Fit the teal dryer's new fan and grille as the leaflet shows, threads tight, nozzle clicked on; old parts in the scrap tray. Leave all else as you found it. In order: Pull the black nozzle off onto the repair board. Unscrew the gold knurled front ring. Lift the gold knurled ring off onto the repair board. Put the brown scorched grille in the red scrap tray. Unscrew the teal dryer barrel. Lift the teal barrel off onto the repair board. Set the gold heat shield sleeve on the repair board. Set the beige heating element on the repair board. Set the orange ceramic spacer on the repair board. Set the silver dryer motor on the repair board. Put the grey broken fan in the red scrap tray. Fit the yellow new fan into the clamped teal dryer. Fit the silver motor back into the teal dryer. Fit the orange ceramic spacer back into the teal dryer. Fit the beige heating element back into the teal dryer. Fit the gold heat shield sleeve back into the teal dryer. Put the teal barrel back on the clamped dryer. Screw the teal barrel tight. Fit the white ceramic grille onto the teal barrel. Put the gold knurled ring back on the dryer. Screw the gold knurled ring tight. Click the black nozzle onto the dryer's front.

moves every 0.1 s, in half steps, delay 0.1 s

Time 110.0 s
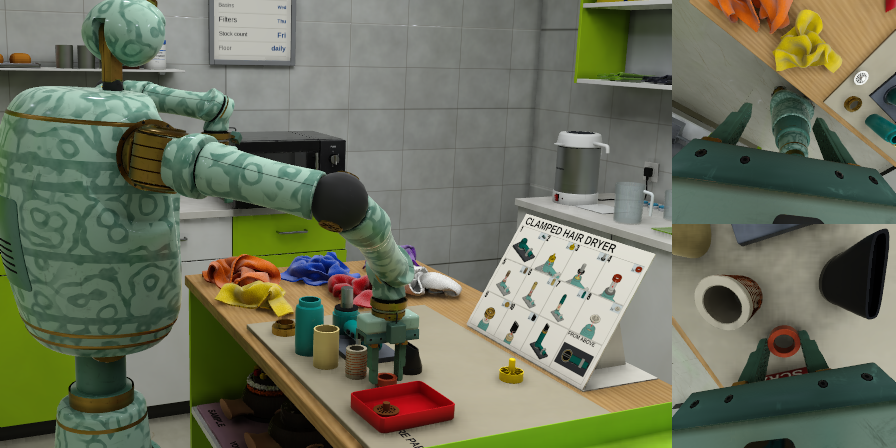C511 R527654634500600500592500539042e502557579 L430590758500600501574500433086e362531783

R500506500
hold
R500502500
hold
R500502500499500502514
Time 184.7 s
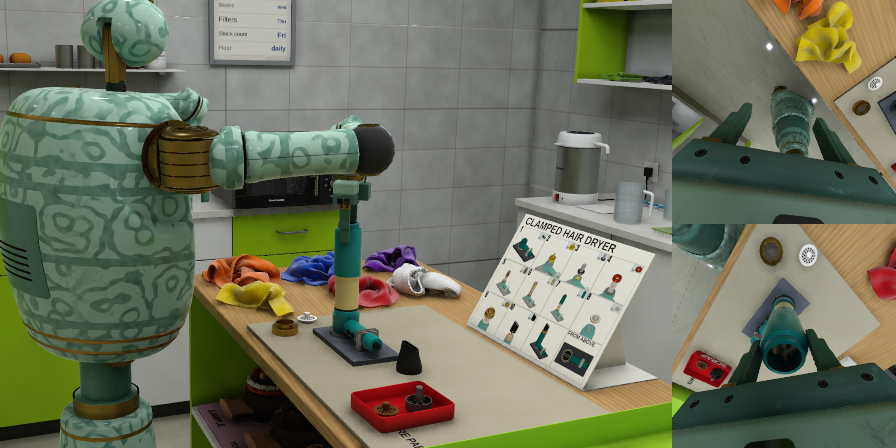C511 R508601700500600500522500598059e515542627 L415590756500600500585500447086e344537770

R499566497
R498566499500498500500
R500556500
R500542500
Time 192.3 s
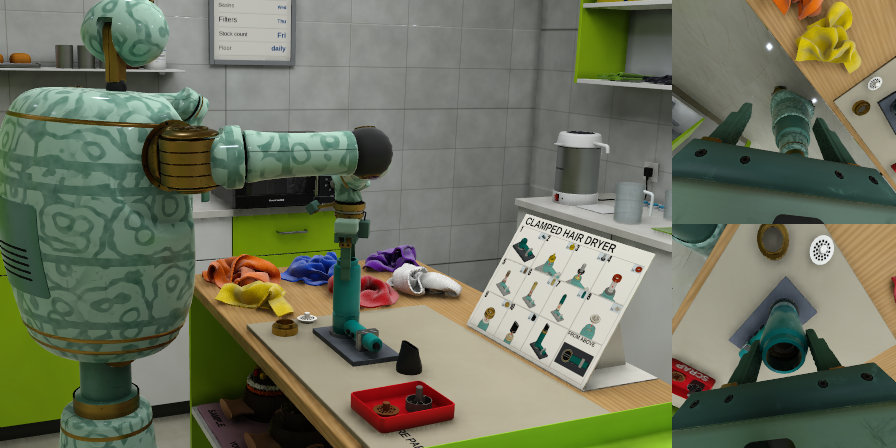C511 R508620700500600501525499597059e514544630 L415590756500600500585500447086e344537770

R499500502501612498500
R499500502501612498500
R499500502501612498500
R499500502501612498500
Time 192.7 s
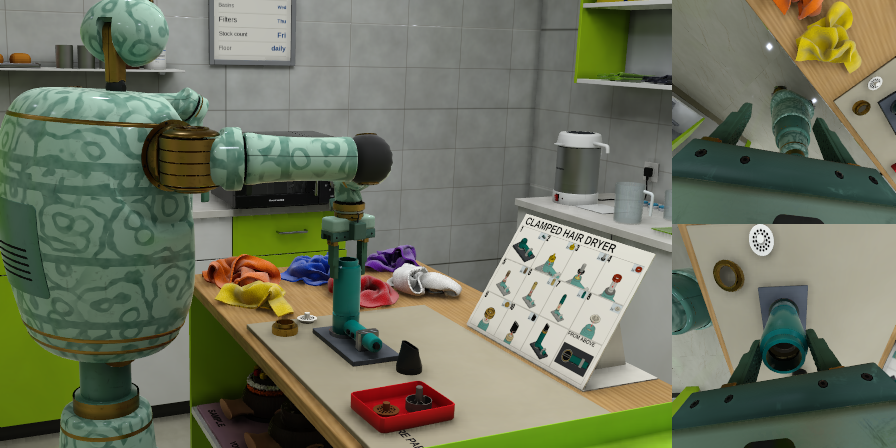C511 R508620700500600500588500547059e514547629 L415590756500600500585500447086e344537770

R499500502501610498500
R499500502499610497500
R499500502499612497500
R499500502499612497500
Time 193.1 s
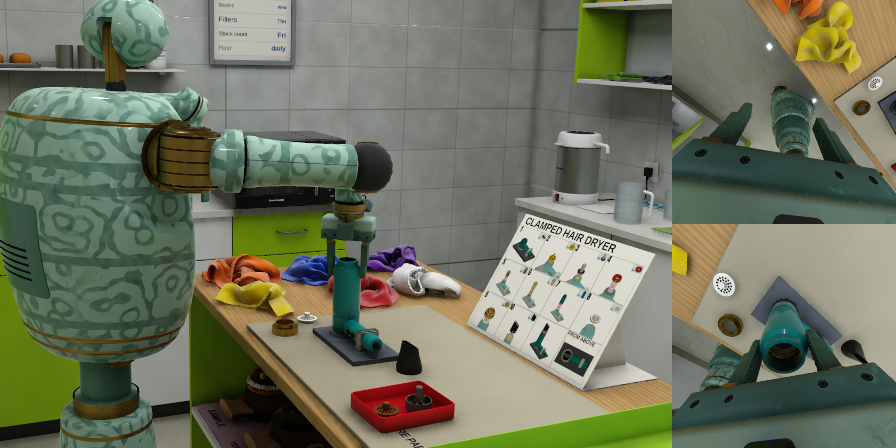C511 R508620700499600500594501467059e515551628 L415590756500600500585500447086e344537770

R499500502499612497500e498526499
R499500502499612497500
R499500502497610497500
R499500502497612497500
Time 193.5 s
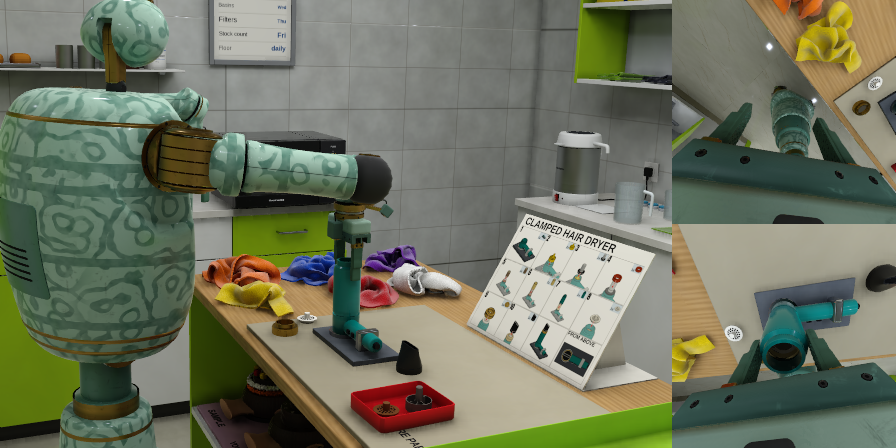C511 R508620700499600501538501408059e514556627 L415590756500600500585500447086e344537770

R499500502497612497500
R499500502497612497500
R499500502498610499500
R499500502498612499500
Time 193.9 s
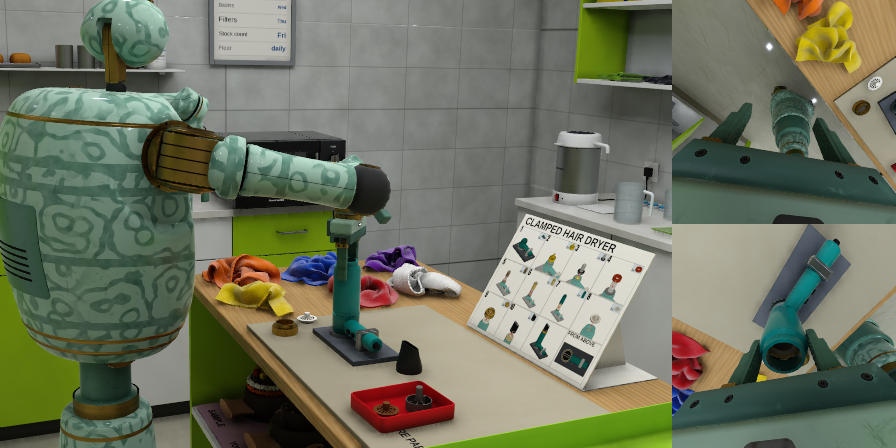C511 R508620700500600501457500410059e514561627 L415590756500600500585500447086e344537770

R497500501498612499500
R497500501498612499500
R497500501500612500500
R497500501500604500500
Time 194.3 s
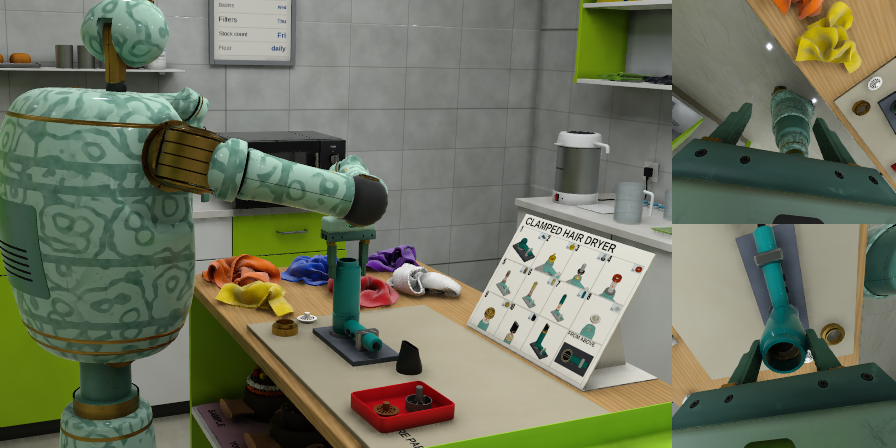C511 R508620700500600500404500471059e513566627 L415590756500600500585500447086e344537770

R497500501500566500500
hold
hold
hold
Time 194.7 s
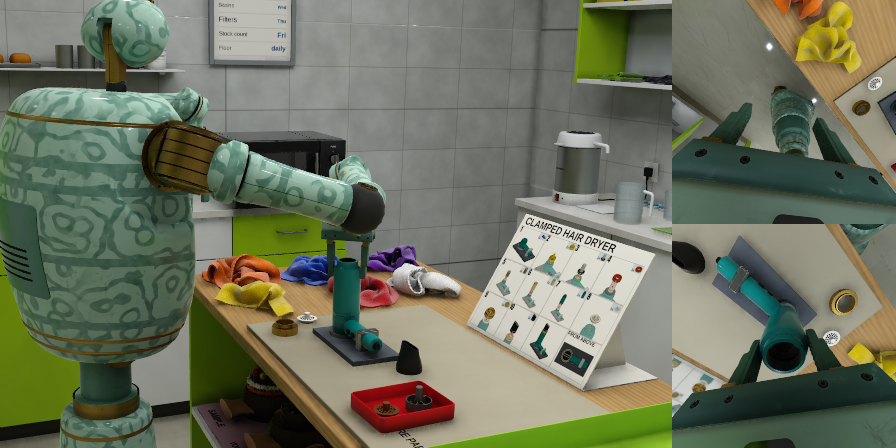C511 R508620700499600500402499520059e512569627 L415590756500600500585500447086e344537770

R497498501500496500512
R497498501500486500500
R499500502500450500500
R500500500500414500500
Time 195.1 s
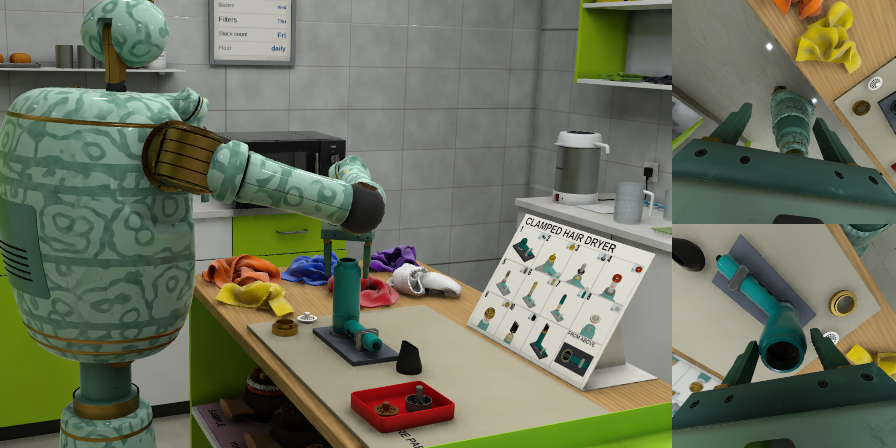C511 R508620700499600500401499516071e512569627 L415590756500600500585500447086e344537770

R501498498500398500500
R501498498500396500500
R501500498499394502500
R500500500499394502500
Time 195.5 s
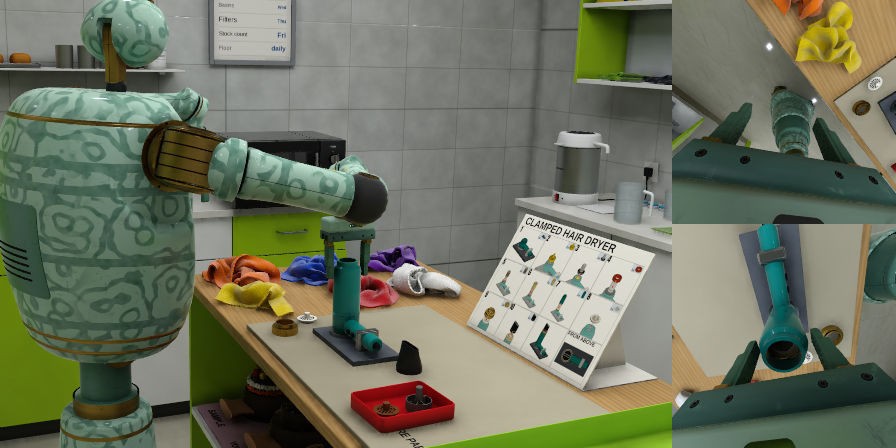C511 R508620700500600500415500448071e513564627 L415590756500600500585500447086e344537770

R500498500499396502500
R498498499500394500500
R499498497500394500500
R501498498499394502500
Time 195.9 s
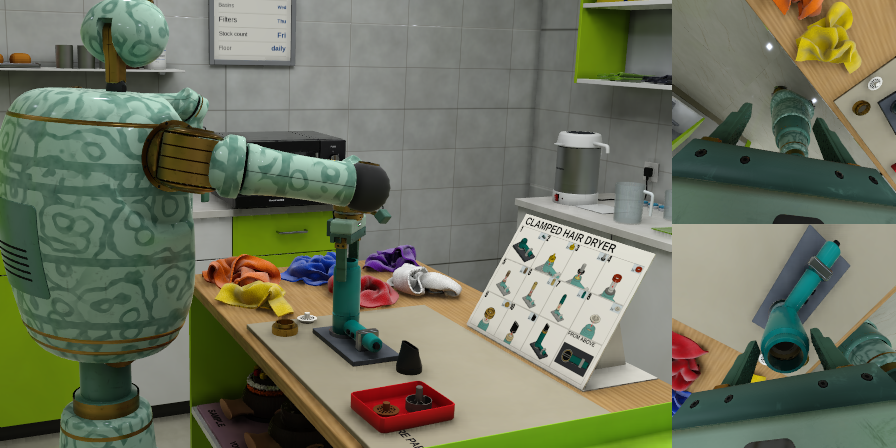C511 R508620700500600499478499403071e514559628 L415590756500600500585500447086e344537770

R500498500499394502500
R500500500499394502500
R500500500500396500500
R500498500502396501500
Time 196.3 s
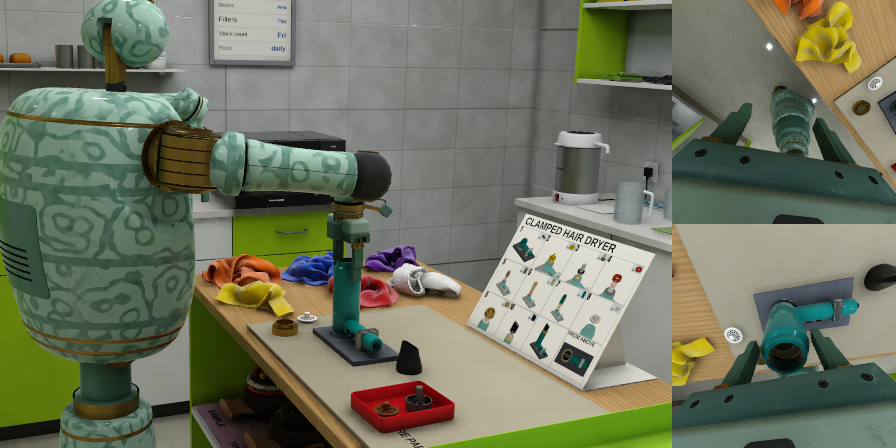C511 R508620700500600499555499416071e514554629 L415590756500600500585500447086e344537770

R498498499501394503500
R501498498499394502500
R501500498500396500500
R500498500500394500500e500490500
